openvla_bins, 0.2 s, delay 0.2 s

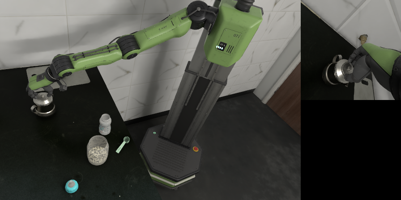R -484 -23 958, -25 49 84, -95 3 -30, 37, tips 15 21 124, 24 73 125, 6 73 126, -10 41 66. Camera 854, 19 -70 -69

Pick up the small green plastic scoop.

134 117 118 126 134 134 98 128 128 128 128 128 128 128 128 128 128 128 128
